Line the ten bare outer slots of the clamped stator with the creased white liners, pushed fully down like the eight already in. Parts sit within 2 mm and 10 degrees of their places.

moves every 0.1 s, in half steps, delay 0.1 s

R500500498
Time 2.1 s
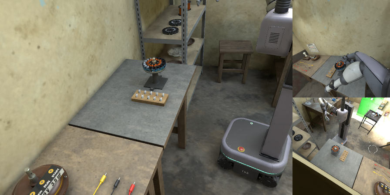C538 R569597567477541412404503527080t513490603i518589604m503590605r489590602e669590630

Rm500499500
Ri498500500m500484499r500491501
Ri496500500m500463488r500464495
Ri496500500m501453468r502447473
Ri497500500m502465463r502457456
Rr502481464
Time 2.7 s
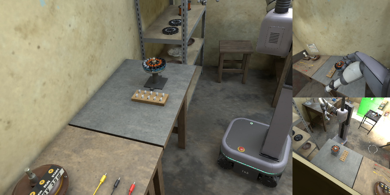C538 R569597567477541412404503527064t513490603i514589604m504545584r490543587e669590630

Rr501496481
Rm500499494
Rm500500496r500500495
B500502500
B502506501
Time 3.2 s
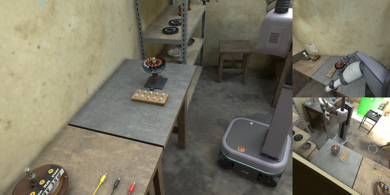C538 R569597567477541412404503527060t513489603i513589604m505536563r492533557e669590630

B504512503
B506519505
R493500495 B507526506
B508532507
B510537509
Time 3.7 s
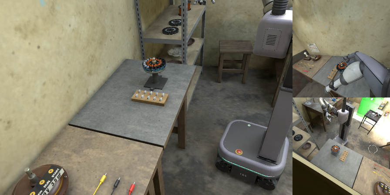C538 R561597559478541411403503526060t513489603i513589604m505536563r491534555e662590625

B512542510
B513548511
B514553512
B515557514
B516560515
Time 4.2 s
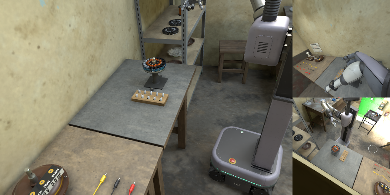C538 R541597538482541411402503522060t513489603i513589604m505536563r491534555e640590608

B517563515
B518566515
B518569516
B519571517
B519572517
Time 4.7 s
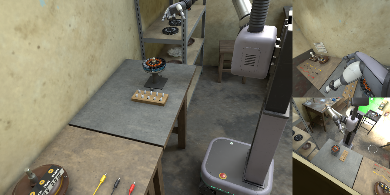C538 R514597506487541410401503516060t513489603i513589604m505536563r491534555e610590582

B520572517
B519572517
B519571517
B519570516
B519568516
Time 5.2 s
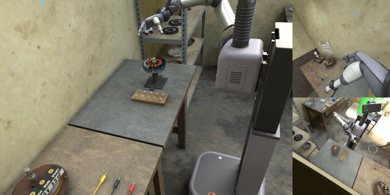C538 R487597469493541409401503510060t513489603i513589604m505536563r491534555e578590552

B518566516
B517564515
B516561514
B515556513
B514552512
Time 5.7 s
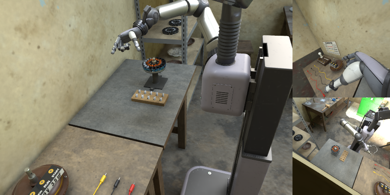C538 R464597435498541409400503504060t513489603i513589604m505536563r491534555e550590522

B512547511
B511542510
B510536509
B509531508
B507525506
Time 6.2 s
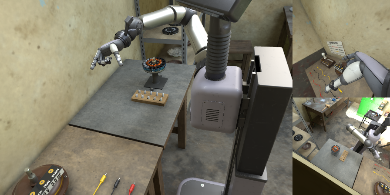C538 R451597411501541409400503500060t513489603i513589604m505536563r491534555e532590500

B505519504
B504512503
B502506502
hold
hold
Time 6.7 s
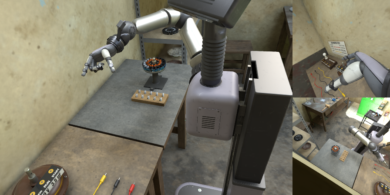C538 R446597403502541409400503499060t513489603i513589604m505536563r491534555e525590492

hold
hold
hold
R500498496
R500488498e500488500
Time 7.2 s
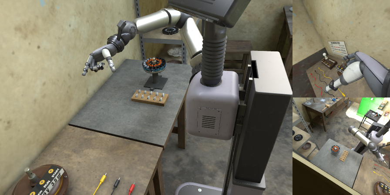C538 R447597404502541409400503499060t513489603i513589604m505536563r491534555e525590492

R500472498e500472500
R500452498e500456500
R502438496e500446498
R502436496e500444498
R502438496e500444498
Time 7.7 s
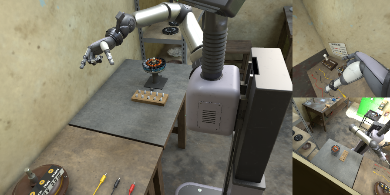C538 R447589404502541409400503499060t513489603i513589604m505536563r491534555e525584492

R500444498e500446500
R500446498e500446500
R500448498e500446500
R500454498e500448502
R500466496e500456502
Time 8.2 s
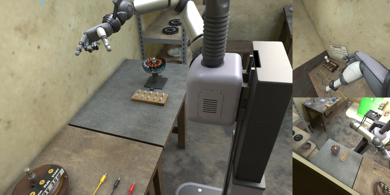C538 R447577404502541409400503499060t513489603i513589604m505536563r491534555e525573492

hold
hold
hold
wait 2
R495508494502502500500
R486526487502504498500
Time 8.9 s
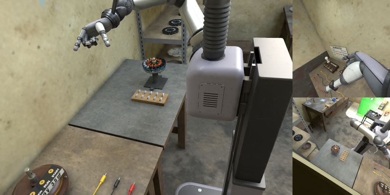C538 R447574404502541409400503499060t513489603i513589604m505536563r491534555e525568492

R474554483504508496500
R465580478505510493500
R459606478507514493500
R460628484511514495500
R466646498513516494500
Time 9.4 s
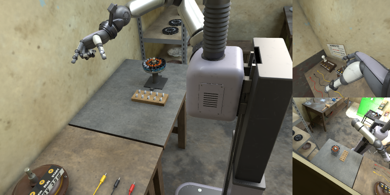C538 R441586401499543410400506504060t513489603i513589604m505536563r491534555e522564488

R476652515514516496500
R488652534514516496500e470450427
R502642554514514498500e473448421
R516626571514512498500e476448414
R528604583512510499500e482454415
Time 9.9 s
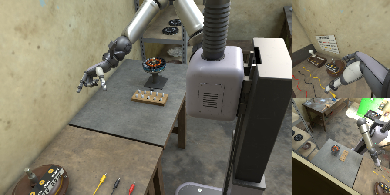C538 R436617405491551415402508516060t513489603i513589604m505536563r491534555e515555476

R537580590510510499500e486460417
R542558590508508499500e491468423
R542536584506508499500e494472430
R538518572506506499500e497478440
R533506557e499484452
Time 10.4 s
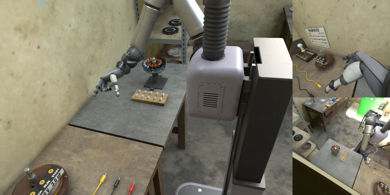C538 R443634423486557419403508523060t513489603i513589604m505536563r491534555e512547460

R527500539502502500500e500488464
R517500524e499494478
Re499498490
hold
hold
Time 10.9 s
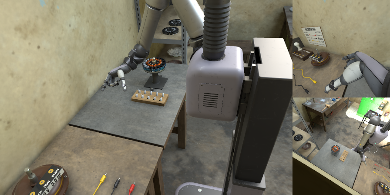C538 R448635432484558420403507524060t513489603i513589604m505536563r491534555e512545453

hold
hold
hold
R500498496
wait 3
R509502507t500502501i500498501
R516504518500502500500t500511501i500490501
R528510533t500512501i500489501
R537516546502504502500t500511500i500487500
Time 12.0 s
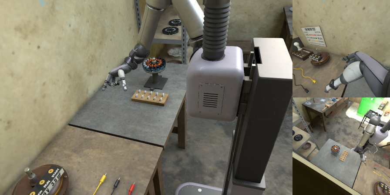C538 R449635433484558420403507525056t513492604i513585605m505536563r491534555e512545453

R549524563502504502500t500507499i500488500
R559532574502504502500t500506499i500487500
R568542585502506502500t500511500i500487500
R573552590502506502500t500511500i500488500
R575560594502508502500t500510500i500490500
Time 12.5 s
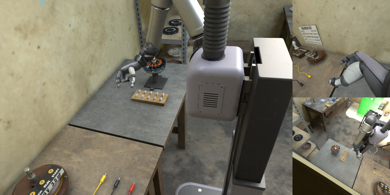C538 R459640446481559421404506528030t513508605i513564605m505536563r491534555e514547462

R575566592502508502500t500509500i500495500
R574572588504508502500t500510500i500496500
R574576586504508502500t500505499i500493498m500500499
R574578584504508502500t501520493i503477491m500500498r500500498
R576580582504510502500t500505499i500496499m500500499r500501500
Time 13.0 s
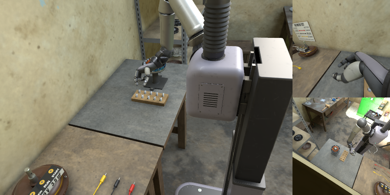C538 R474654465475560424406504533010t513522605i513553605m505536563r491534555e515558478

R576578580504510502500t501517494i502488495m500500498r500500499
R575576578504508502500t499493503i498513504m500500501r500500501
R573570574504506502500
R568566569502506502500
R562558563502506502500
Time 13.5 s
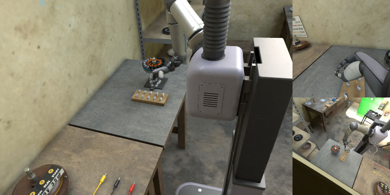C538 R489670482470561427408501539002t512528604i513550604m505536562r491534555e519574493

R553552556e541560538
R542548552502504500500
R533544545502504500500
R522538536
R513532529
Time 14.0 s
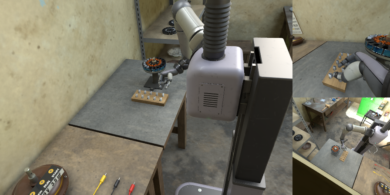C538 R500682495467561428409500542008t512524605i513554605m505536562r491534555e526586501

R504526522
R502518514
R499512508
R498504502
hold
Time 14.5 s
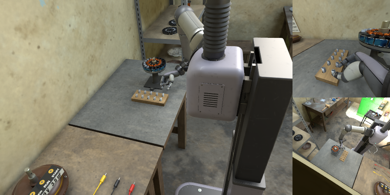C538 R502687499466561428409500542008t512524605i513554605m505536562r491534555e529592503

hold
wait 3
R493508489
R486518481
R483524478
R487522477
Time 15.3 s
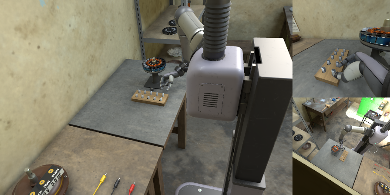C538 R501689498467561429409500542008t512524605i513554605m505536562r491534555e529593503

R492518483
R494512487
R497508492
hold
hold
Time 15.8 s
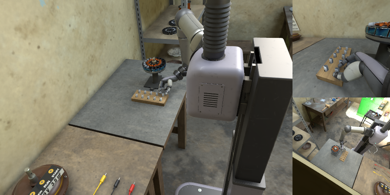C538 R499692495466561429409500543008t512524605i513554605m505536562r491534555e530596504

Rt500505500i500497501
Rt500506500
Rt500506500i500495500
Rt500506500i501493500
Rt500505500i501493500
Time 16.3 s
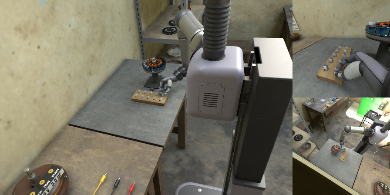C538 R499693495466561429409500543002t512529605i513551606m505536562r491534555e530596504

Rt501503499i501496499
Rt501507497i501492496m500500499r500500499
Rt501510496i501491496m500500497r500500497
hold
Rt501512497i502489497m500500497
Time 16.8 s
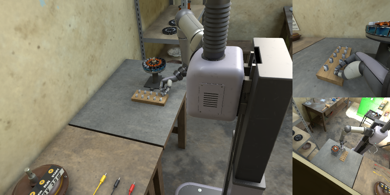C538 R499693495466561429409500543000t513530605i513548606m505537561r491534554e530596504

Rm500500497r500500498
hold
hold
Ri501488496m500500497r500500498
hold
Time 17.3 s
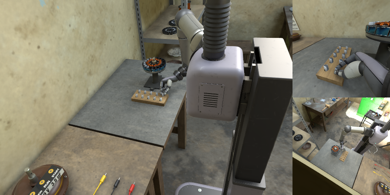C538 R499693495466561429409500543000t512531605i514548607m505537557r491534551e530596504

R500488498
R500470500500502500500m500500498r500501498
R508442503500514500500
R523416511500534500500
R541400524500558500500m500501499r500501499
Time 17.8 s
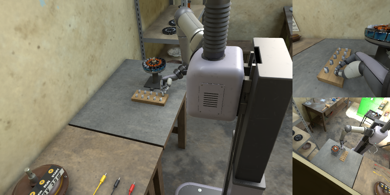C538 R499689496465561429410500544000t512531605i513548607m505537554r491535548e528592503

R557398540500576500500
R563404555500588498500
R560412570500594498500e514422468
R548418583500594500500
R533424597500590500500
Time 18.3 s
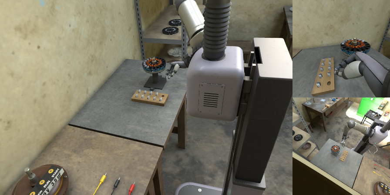C538 R508669505436562455443501582000t512531605i513548607m505538553r491536547e529575497

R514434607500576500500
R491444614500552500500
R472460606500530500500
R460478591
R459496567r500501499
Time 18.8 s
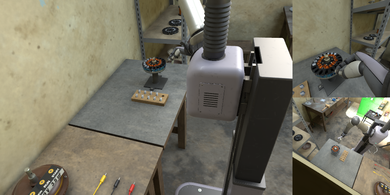C538 R510656528422562490488501599000t513535604i514543605m505538553r491536547e528563490

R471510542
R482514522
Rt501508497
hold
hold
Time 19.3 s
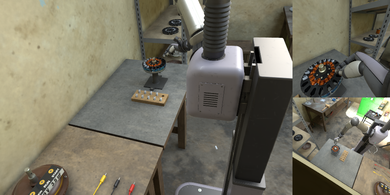C538 R505657538422562492491501600000t513535604i514543605m505538553r491537546e527565491

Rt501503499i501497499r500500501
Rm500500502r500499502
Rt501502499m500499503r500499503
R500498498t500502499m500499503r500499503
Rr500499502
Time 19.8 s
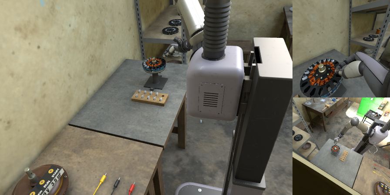C538 R505658538422562492491501600000t513535604i514544605m505537555r491536548e527565491

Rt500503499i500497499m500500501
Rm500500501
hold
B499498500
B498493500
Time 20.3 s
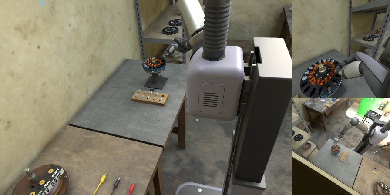C538 R505657538422562492491501600000t513534604i514544605m505537557r491535550e527565491

B496485500
B494477500
B492469500
B491463499
B489456499
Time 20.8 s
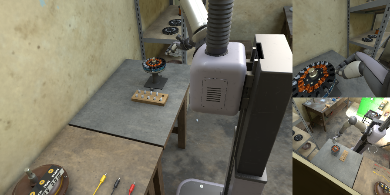C538 R510657546422562492491501600000t513534604i514544605m505537557r491535550e532565499

B488451500
B486445500
B485441499
B484437499
B483434499
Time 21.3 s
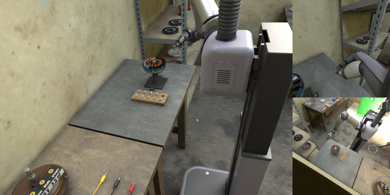C538 R524657570422562492491501600000t513534604i514544605m505537557r491535550e547565523

B483431499
B482430500
B482429500
B482430499
B483431499
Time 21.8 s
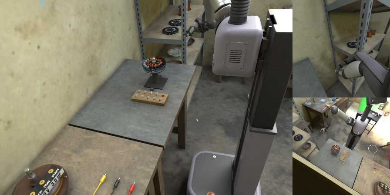C538 R544658602422562492491501600000t513534604i514544605m505537557r491535550e566565556

B483432499
B483434500
B484438500
B485443499
B487448499
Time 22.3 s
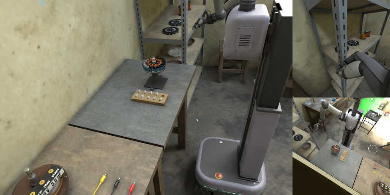C538 R563658634422562492491501600000t513534604i514544605m505537557r491535550e585565587

B488453500
B490459500
B491465499
B493473499
B495480500
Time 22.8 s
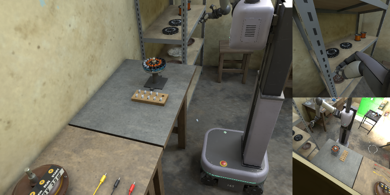C538 R576658656422562492491501600000t513534604i514544605m505537557r491535550e598565608

B497488500
B499495500
hold
hold
R500500498
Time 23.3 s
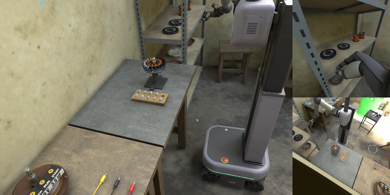C538 R579657661422562493492501600000t513534604i514544605m505537557r491535550e601565614

R500506500
R500512500e500514502
R500520498e500524500
R500528498e500532498
R500536498e500540498
